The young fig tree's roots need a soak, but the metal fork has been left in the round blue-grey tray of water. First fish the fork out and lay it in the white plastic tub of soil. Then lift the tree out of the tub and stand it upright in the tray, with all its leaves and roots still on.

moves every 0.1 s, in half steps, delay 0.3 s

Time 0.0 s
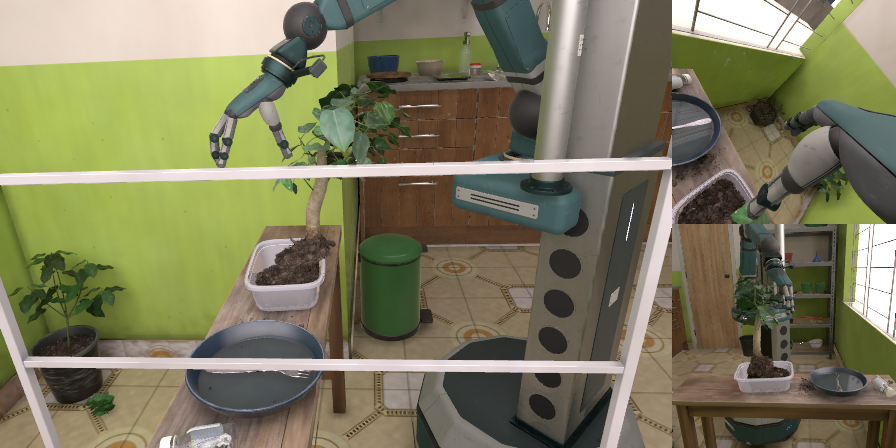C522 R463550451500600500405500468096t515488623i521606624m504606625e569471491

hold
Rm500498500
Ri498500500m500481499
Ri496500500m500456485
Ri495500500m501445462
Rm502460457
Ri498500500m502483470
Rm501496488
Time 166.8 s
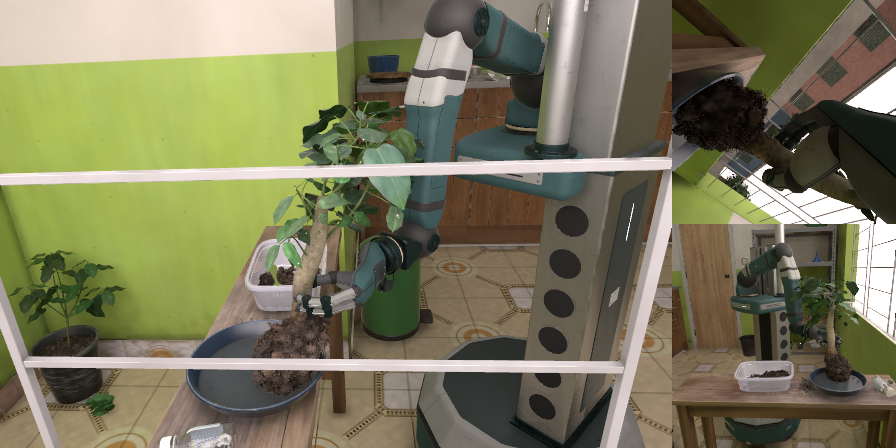C522 R484593404400505492508500400037t515521624i524573625m507573625e550500451

R533500507500496500500t500488500i500512500m500512500
R533500507t500495500i500504500m500504500
R535504509500496500500t500491500i500509500m500508500
R539506511500496500500t500496500i500504500m500504500
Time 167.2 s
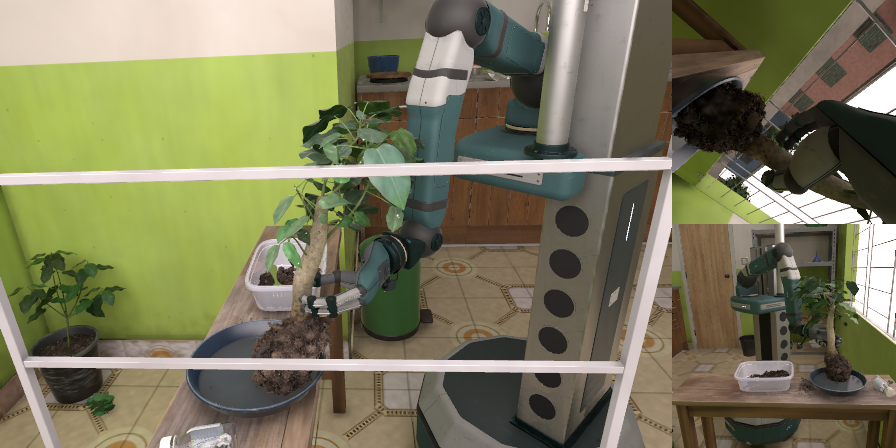C522 R487593405401506491509500400044t515518624i524576625m507576625e550499451

R545512514500496500500t500494500i500506500m500507500
R550518518500496500500t500495500i500504500
R556526523500496500500t500495500i500504500m500504500
R559530527500494502500t500495500i500504500m500504500
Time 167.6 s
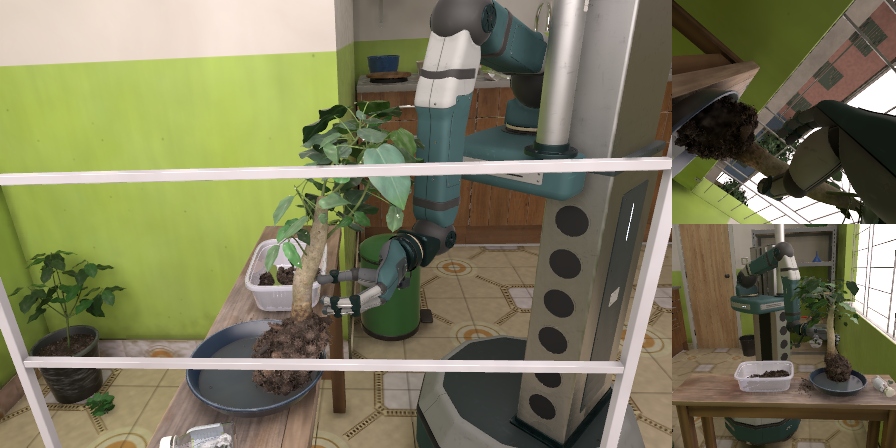C522 R494594406401506488512500401062t515508625i524586626m507585626e552499450

R561532527500494502500
R559532527500494500500t500497500i500504500m500504500
R548528522500496500500
R534520517500496500500
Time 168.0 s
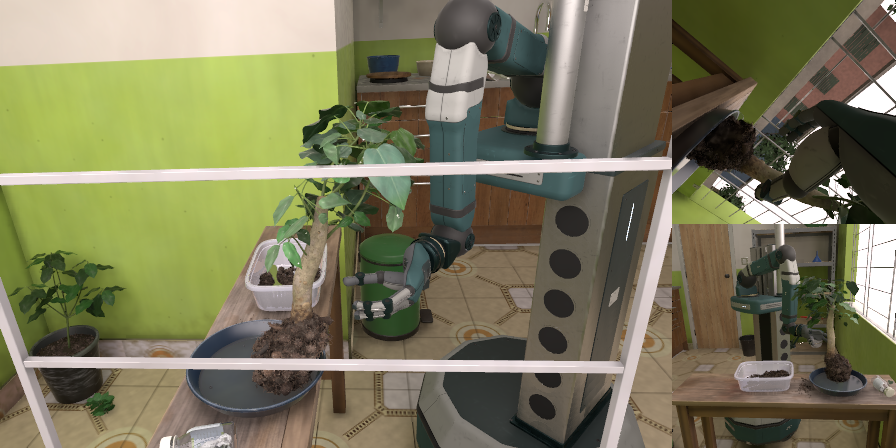C522 R506599411401506485515500401073t515503625i524591626m507591626e553503447

R519512508
hold
R500500500
hold
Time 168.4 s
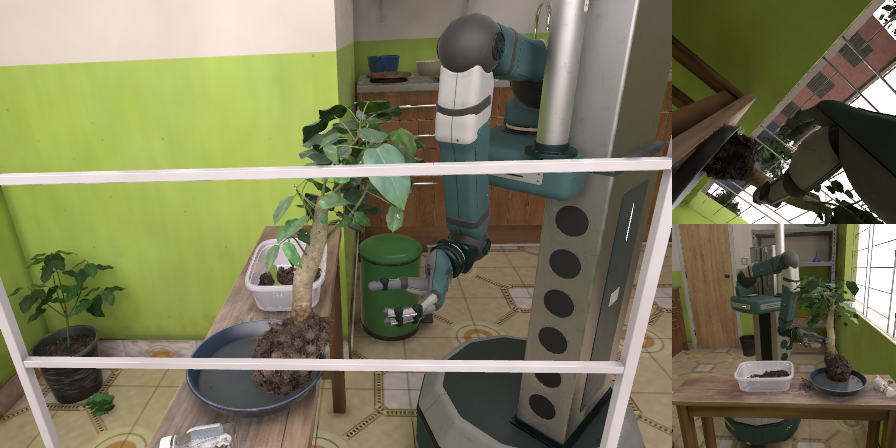C522 R516604415402506481519500402080t515500625i524594626m507594626e554509443

hold
hold
hold
hold
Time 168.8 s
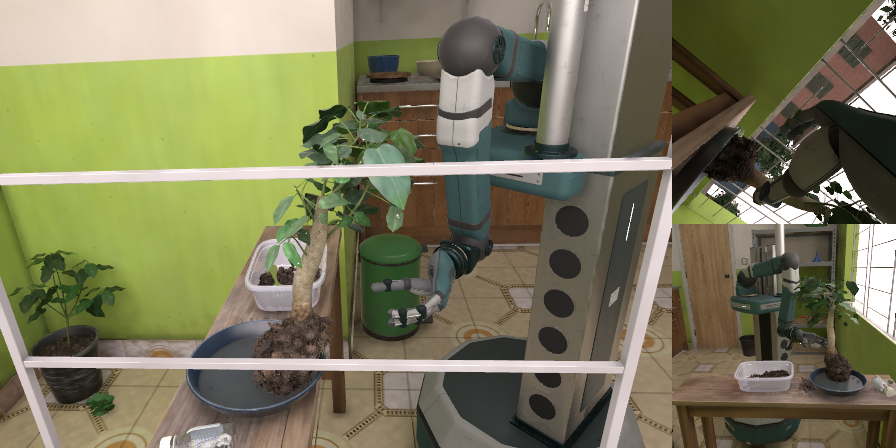C522 R517605415402506481519500402080t515500625i524594626m507595626e554510443

hold
hold
hold
hold
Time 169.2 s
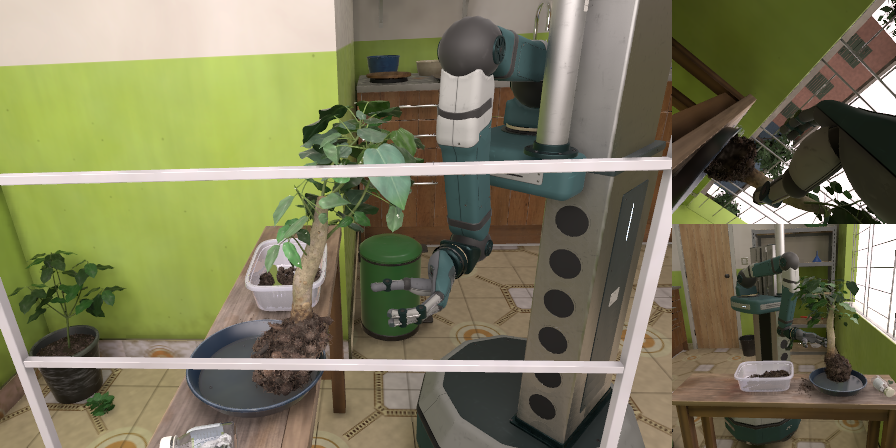C522 R517605415402506481519500402080t515500625i524594626m507595626e554510443

hold
hold
hold
hold
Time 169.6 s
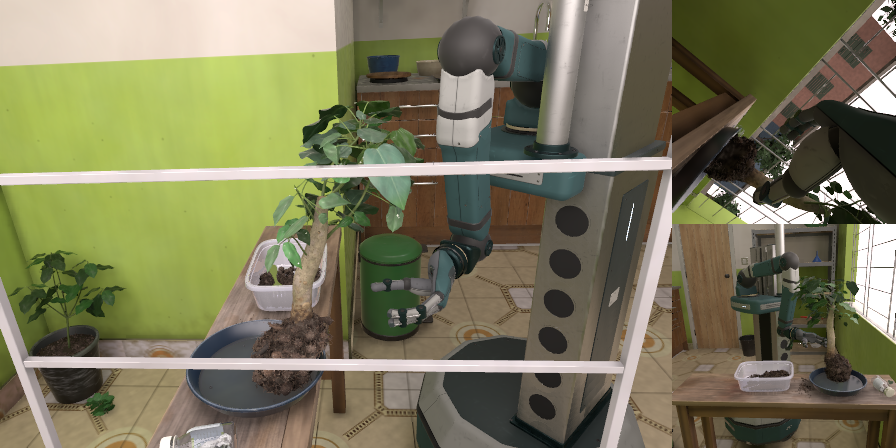C522 R517605415402506481519500402080t515500625i524594626m507595626e554510443

hold
hold
hold
hold
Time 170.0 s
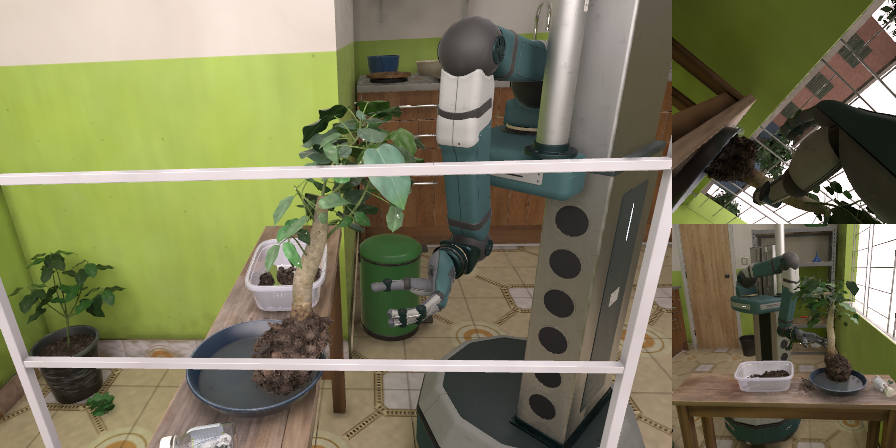C522 R517605415402506481519500402080t515500625i524594626m507595626e554510443

hold
hold
hold
hold
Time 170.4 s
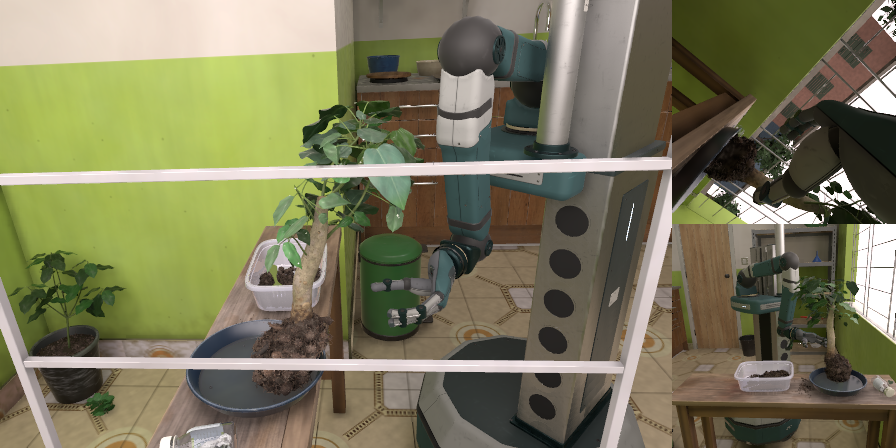C522 R517605415402506481519500402080t515500625i524594626m507595626e554510443

hold
hold
hold
hold
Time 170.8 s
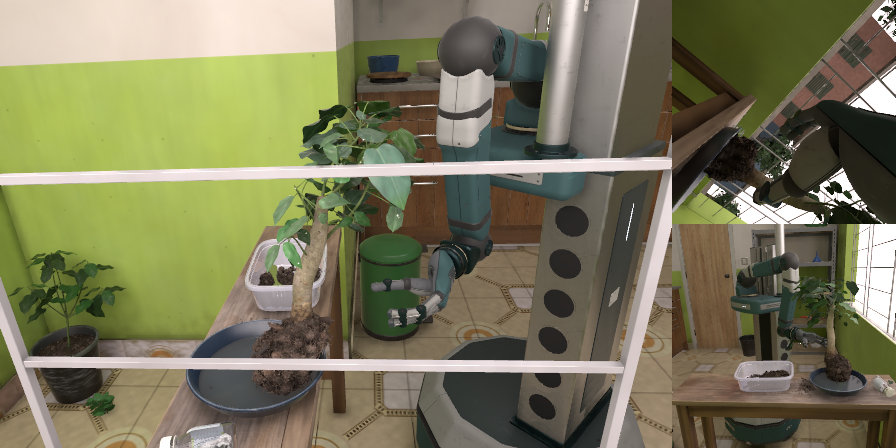C522 R517605415402506481519500402080t515500625i524594626m507595626e554510443

hold
hold
hold
hold
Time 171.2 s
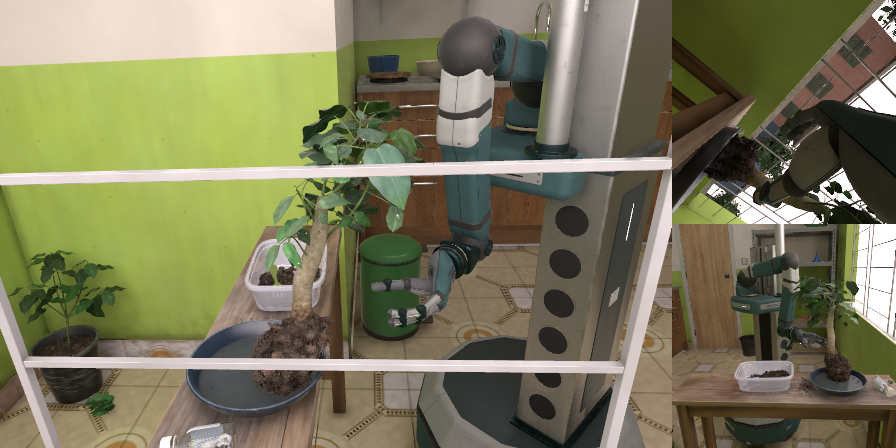C522 R517605415402506481519500402080t515500625i524594626m507595626e554510443

hold
hold
hold
hold
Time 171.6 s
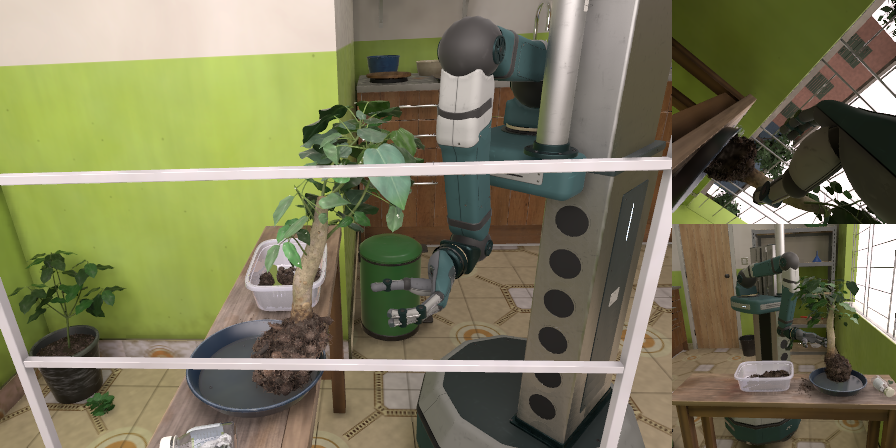C522 R517605415402506481519500402080t515500625i524594626m507595626e554510443

hold
hold
hold
hold
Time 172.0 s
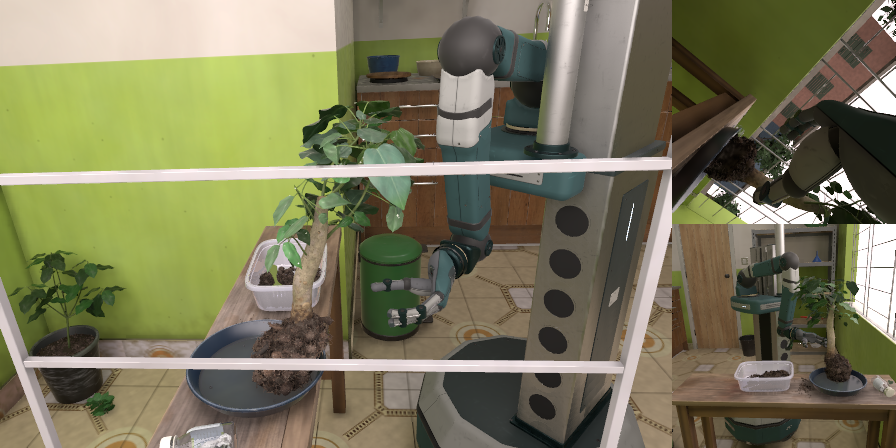C522 R517605415402506481519500402080t515500625i524594626m507595626e554510443

hold
hold
hold
hold
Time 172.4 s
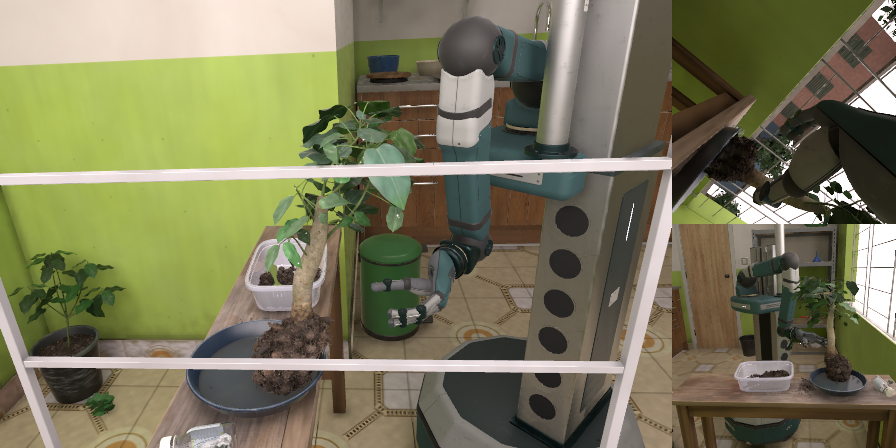C522 R517605415402506481519500402080t515500625i524594626m507595626e554510443

hold
hold
hold
hold
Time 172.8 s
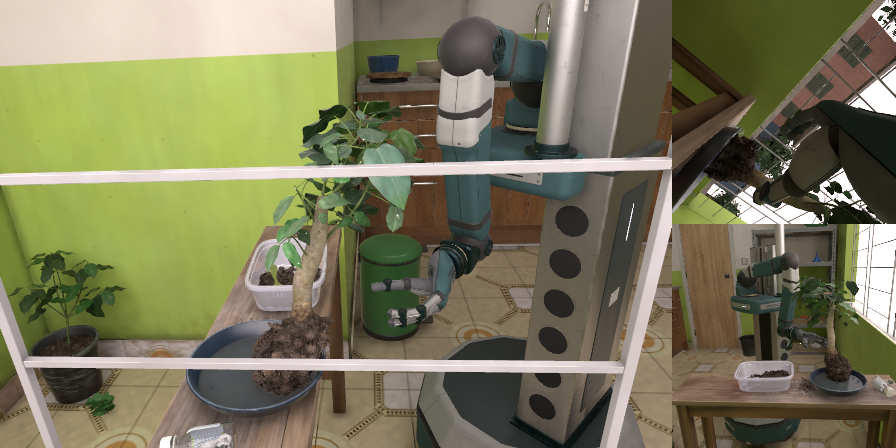C522 R517605415402506481519500402080t515500625i524594626m507595626e554510443

hold
hold
hold
hold
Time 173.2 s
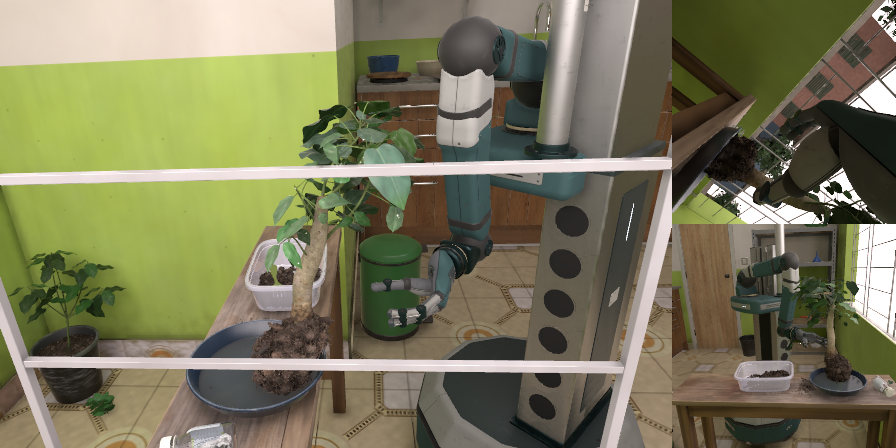C522 R517605415402506481519500402080t515500625i524594626m507595626e554510443

hold
hold
hold
hold
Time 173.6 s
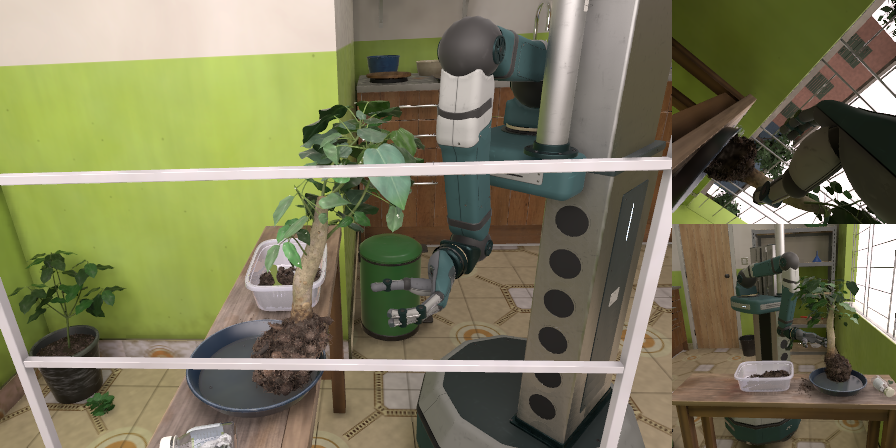C522 R517605415402506481519500402080t515500625i524594626m507595626e554510443

hold
hold
hold
hold
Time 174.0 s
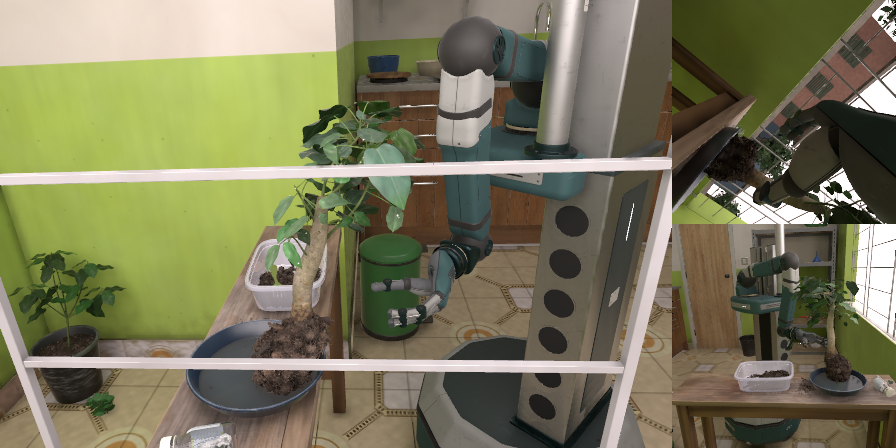C522 R517605415402506481519500402080t515500625i524594626m507595626e554510443

hold
hold
hold
hold
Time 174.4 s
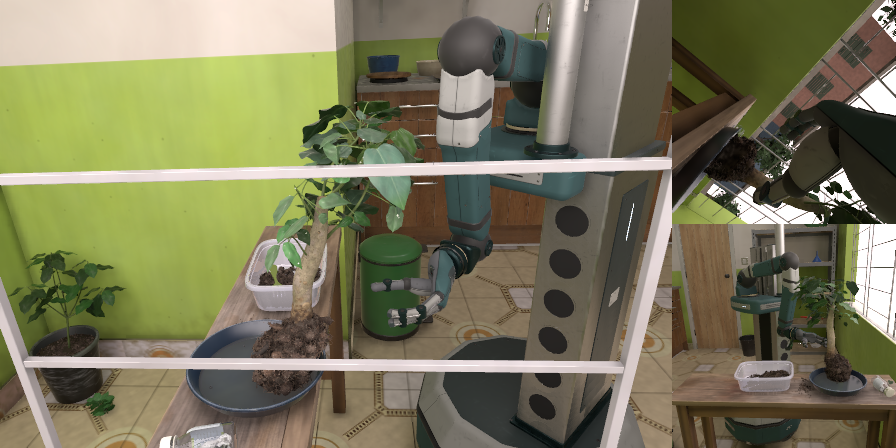C522 R517605415402506481519500402080t515500625i524594626m507595626e554510443

hold
hold
hold
hold
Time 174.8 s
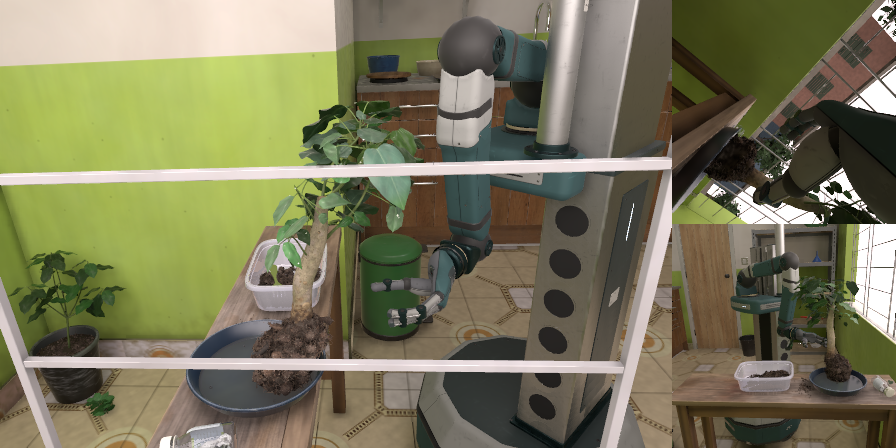C522 R517605415402506481519500402080t515500625i524594626m507595626e554510443

hold
hold
hold
hold
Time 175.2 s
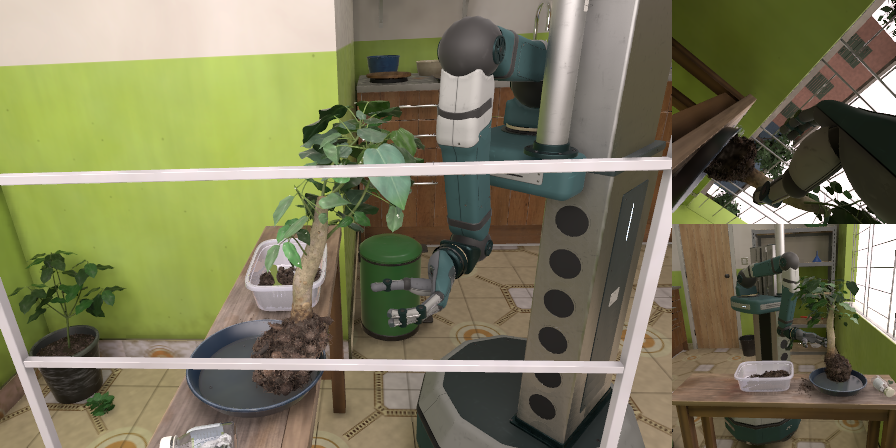C522 R517605415402506481519500402080t515500625i524594626m507595626e554510443

hold
hold
hold
hold
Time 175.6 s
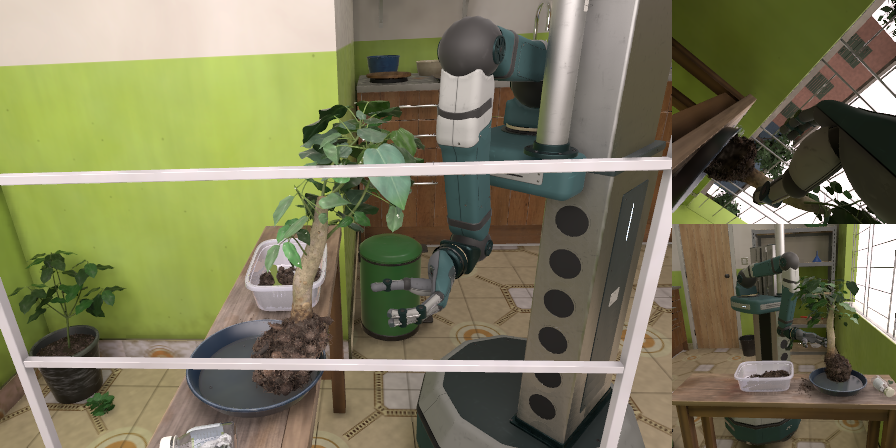C522 R517605415402506481519500402080t515500625i524594626m507595626e554510443

hold
hold
hold
hold
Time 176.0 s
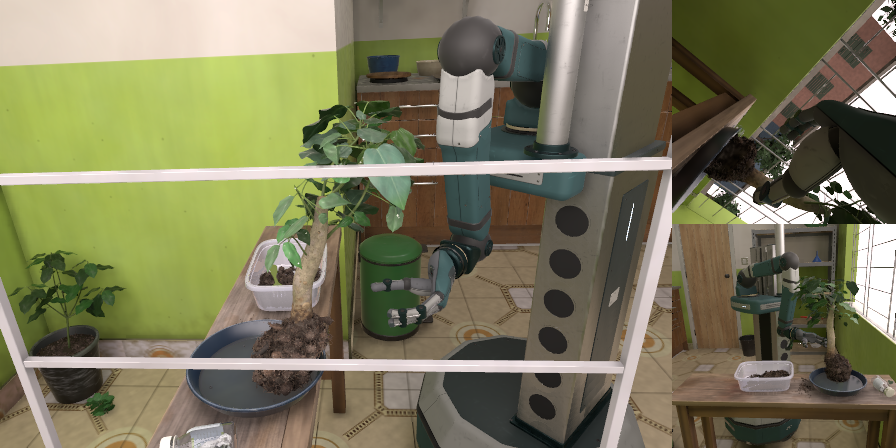C522 R517605415402506481519500402080t515500625i524594626m507595626e554510443

hold
hold
hold
hold
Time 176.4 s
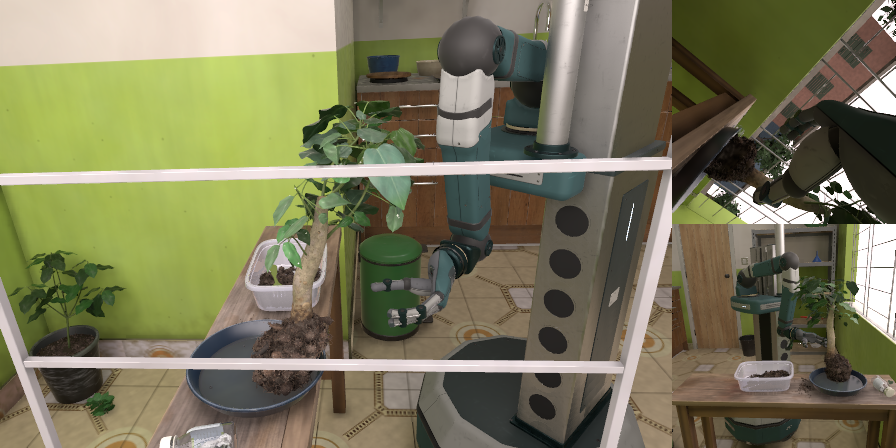C522 R517605415402506481519500402080t515500625i524594626m507595626e554510443

hold
hold
hold
hold
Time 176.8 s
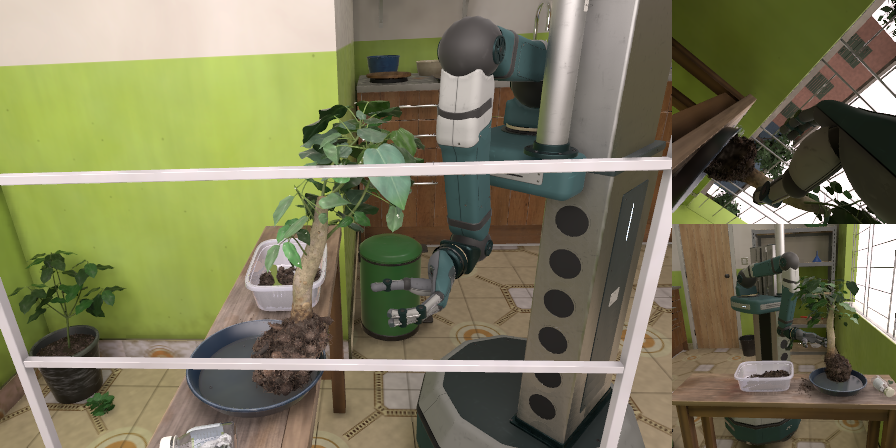C522 R517605415402506481519500402080t515500625i524594626m507595626e554510443

hold
hold
hold
hold
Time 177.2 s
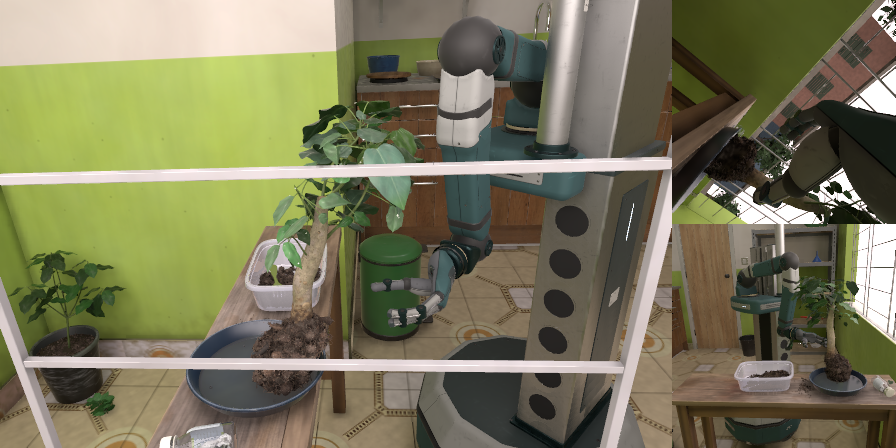C522 R517605415402506481519500402080t515500625i524594626m507595626e554510443

hold
hold
hold
hold
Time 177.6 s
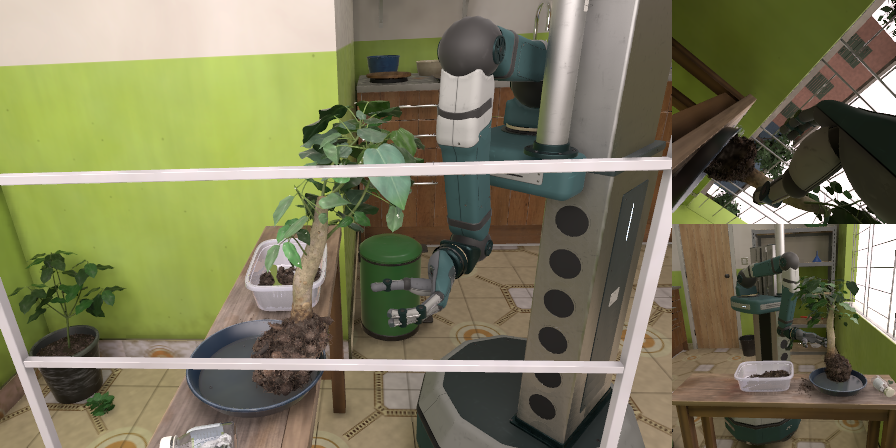C522 R517605415402506481519500402080t515500625i524594626m507595626e554510443

hold
hold
hold
hold
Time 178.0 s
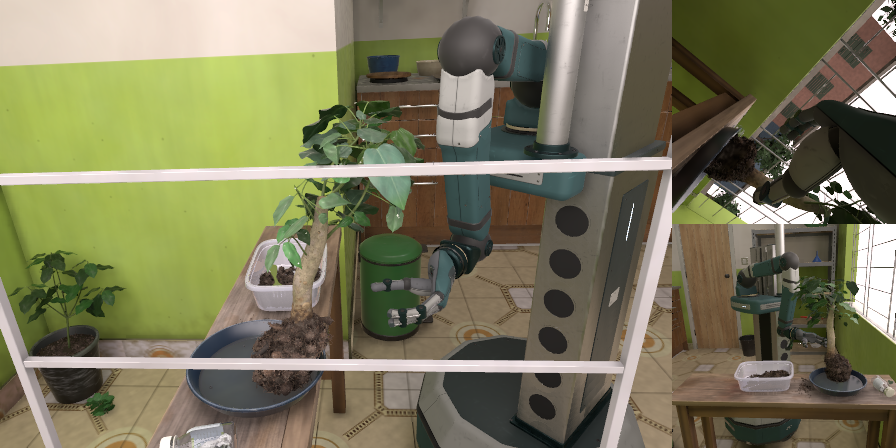C522 R517605415402506481519500402080t515500625i524594626m507595626e554510443

hold
hold
hold
hold
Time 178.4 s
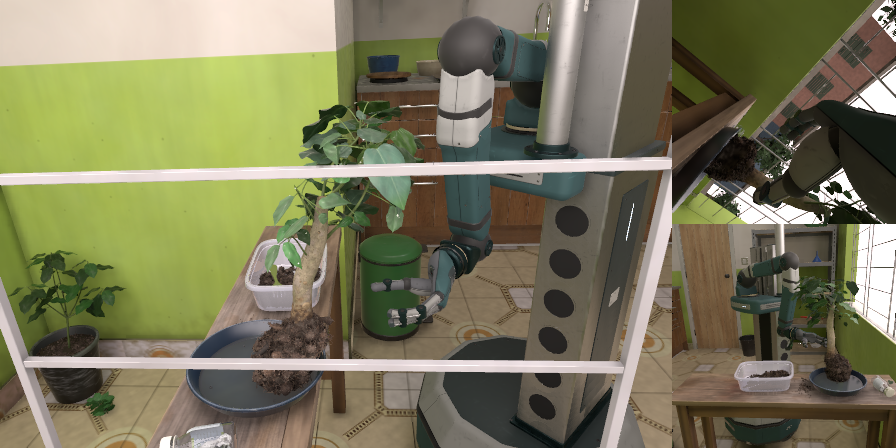C522 R517605415402506481519500402080t515500625i524594626m507595626e554510443

hold
hold
hold
hold
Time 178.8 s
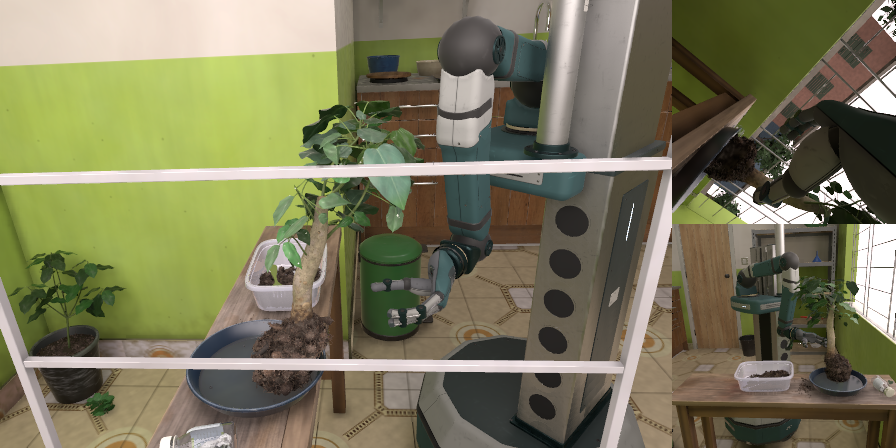C522 R517605415402506481519500402080t515500625i524594626m507595626e554510443

done
